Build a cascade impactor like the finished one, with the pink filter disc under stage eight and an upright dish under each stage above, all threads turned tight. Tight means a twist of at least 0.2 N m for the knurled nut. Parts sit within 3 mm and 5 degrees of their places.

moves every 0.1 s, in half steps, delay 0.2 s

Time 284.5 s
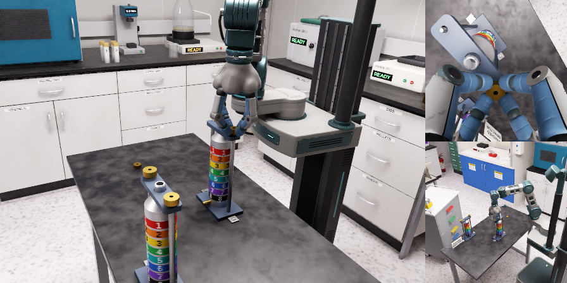C524 R517580444500600500541500409019t500481654i519500655m500518655r481500655e531504514

R498500501500610500500
R498500501502612499500
R498500501502612499500
R498500501500610500500
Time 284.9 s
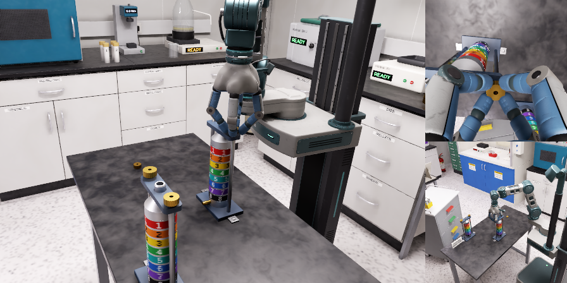C524 R517580444500600500462500408019t500481654i519500655m500518655r481500655e531503514

R500500503500610500500
R500500503500610500500
R501500502500610500500
R501500502500610500500
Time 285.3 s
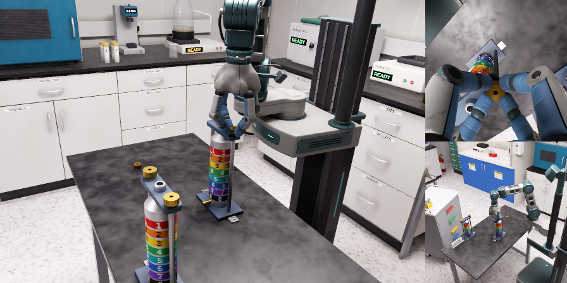C524 R517580444500600500406500465019t500480654i519500655m500518655r481500655e533503514

R500500500500610500500
R500500500500610500500
R500500500500610500500e504498499
R500498500500610500500
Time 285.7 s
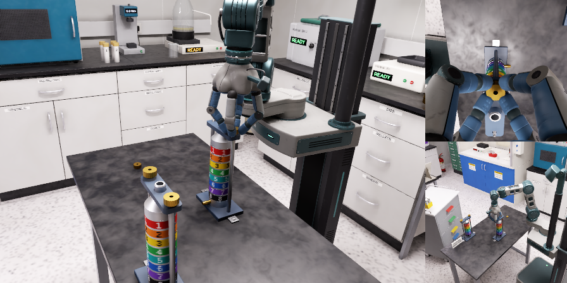C524 R517580444500600500410500544019t500480654i519500655m500518655r481500655e535502513

R500498500500610500500
R500500500500604500500
R500500500500566500500
R500498500500524500500
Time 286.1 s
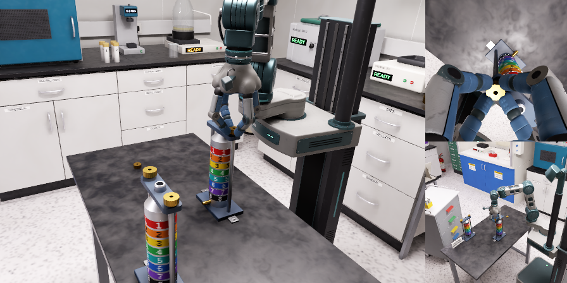C524 R517580444500600500471500596019t500480654i519500655m500518655r481500655e537502512

hold
hold
hold
hold
hold
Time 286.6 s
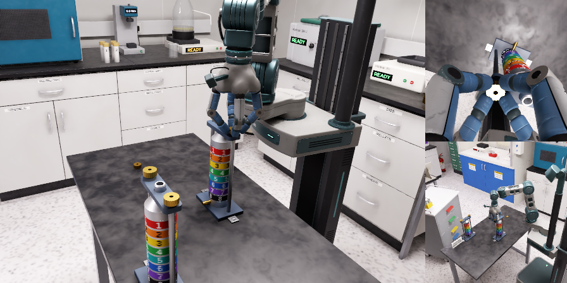C524 R517580444500600500490500599019t500480654i518500655m500518655r481500655e537502512

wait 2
R500496500500498500500t500509496i484500492m500484492r516500492
R500496500500492500500t500499500i501500500m500499500r501500500
R500498500498478501500m500501500r499500500
R500498500498462501500m500500499r500500499
R500500500500432500500r501500499
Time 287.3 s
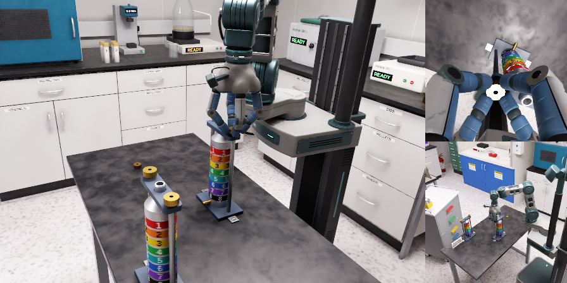C524 R517580444500600500482500598023t500479655i521500656m500520656r479500656e537502512

R500500500502404499500m500498499
R500500500500392500500t500502499i498500499r502500499
R500500500500390500500m500497499
R500498500500388500500i497500499r503500499
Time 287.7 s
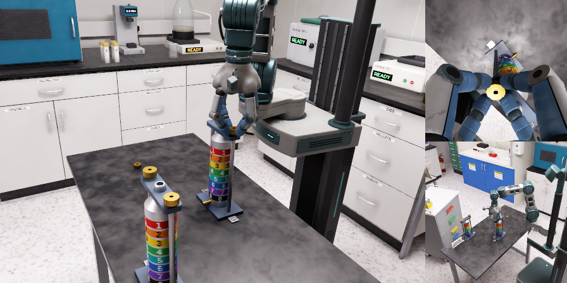C524 R517580444500600500428500569023t500479654i521500655m500521655r479500655e536502513

R500500500500388500500m500497499
R498500501500390500500m500496499
R498498501500390500500i497500499r503500499
R500500500502390499500t500503499m500496498
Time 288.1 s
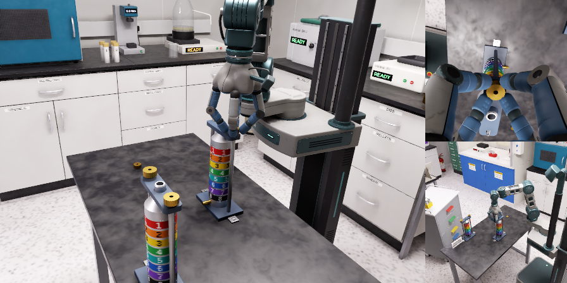C524 R517580444500600500400499494023t500479654i521500655m500520655r479500655e534502513

R500500500502390499500i496500498r504500498
R501500502500388500500m500496498
R500500503500388500500
R498500501500390500500t500503499i496500498m500495498
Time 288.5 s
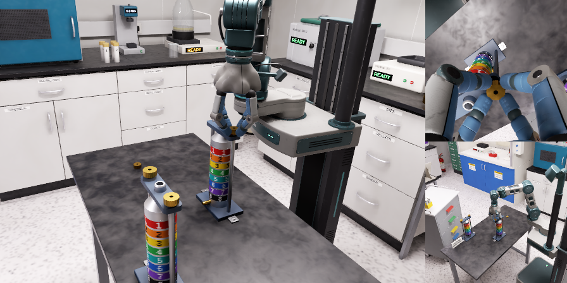C524 R517580444500600500437500423022t500479654i520500655m500520655r479500655e532503514

R498500501500390500500i495500498r504500498
R498498501500390500500
R498500501500390500500
R500500500500390500500i494500498m500494497r505500498
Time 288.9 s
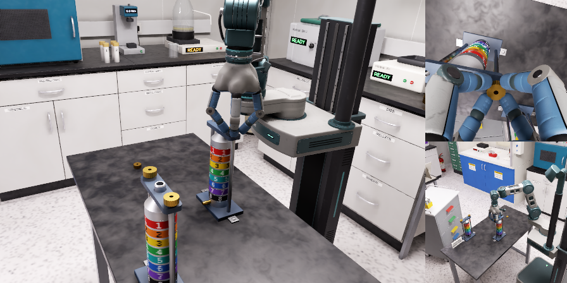C524 R517580444500600500514500401022t500479654i521500655m500520655r480500655e531504514

R498500501500390500500t500503499
R498500501500388500500
R498500501500388500500i494500497m500493497
R500500500500390500500
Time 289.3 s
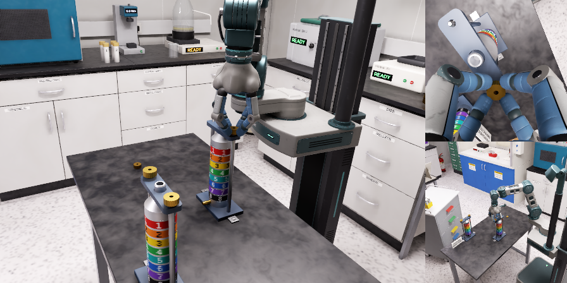C524 R517580444500600500582500443022t500480654i520500655m500520655r480500655e530504515

R500500500498390501500i494500497
R498500501498390501500
R498500501500390500500t500503498m500492496
R500500500500390500500i494500497r506500498
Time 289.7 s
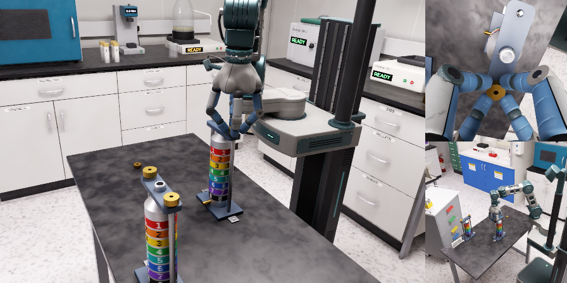C524 R517580444500600500598500521022t500480654i520500655m500520655r479500655e529505515

R500500500500394500500
R500500500500424500500i493500497
R500500500500458500500r506500497
R498500501498476501500m500492496
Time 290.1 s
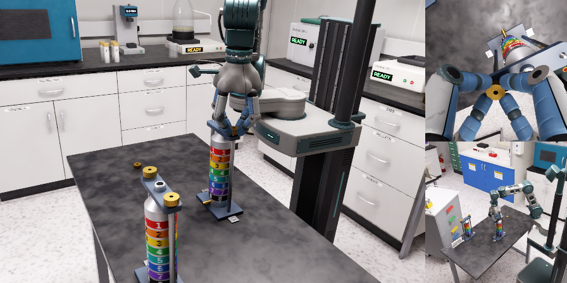C524 R517580444500600500560499580022t500479654i520500655m500520655r479500655e528505515

R500500500498480501500
R500500500500480500500t500504499r507500497
R499500498500478500500
R499500498500478500500m500491497
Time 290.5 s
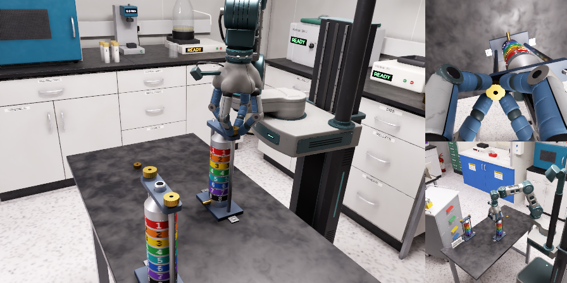C524 R517580444500600500546500589021t500479654i520500655m500520655r480500655e528505515

R500500500500480500500m500491496
R496498498500480500500t500504498i493500496e487520503
R496498498500478500500e480550507
R498500501499486498500i492500496
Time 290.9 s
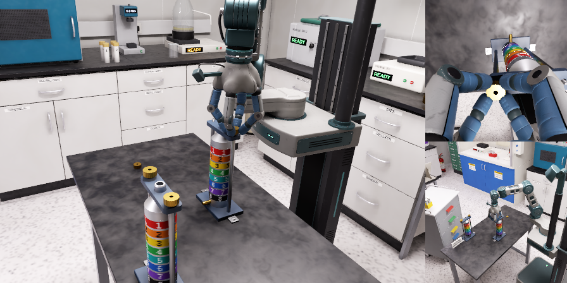C524 R517580444500600501531500595021t500480654i520500655m500520655r480500655e527507515

Rm500490495r508500496e494518505
R500500500500500500500
hold
R500500500r508500496
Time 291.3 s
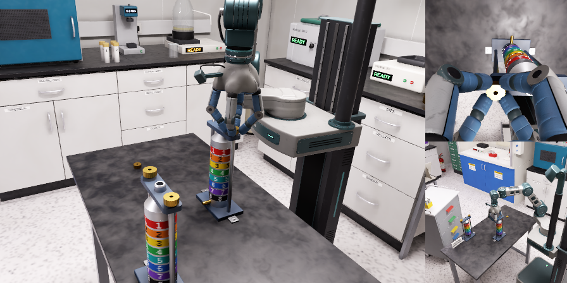C524 R517580444500600500525500597021t500480654i519500655m500519655r480500655e526512516

Rt500498502i498500500m500496499r503500500
R500500500500502500500t500505498i487500494m500486493r513500494
R500500500500506500500t500514493i475500486m500475486r525500486
R499500498500514500500t500519488i469500479m500469479r531500479
R499500498500524500500t500518490m500470480
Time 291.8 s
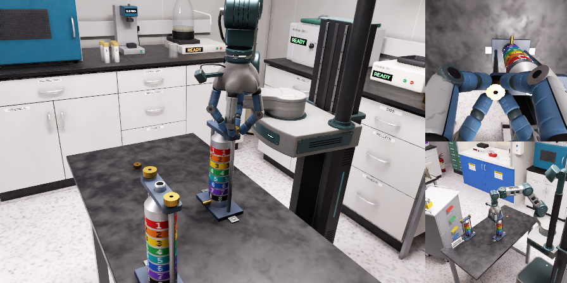C524 R517580444500600500526500597021t500479655i519500655m500519655r480500655e526512516

R499500498500554500500i470500480r530500480
R500500500500586500500
R500500500500604500500
R499500498500608500500e499504498
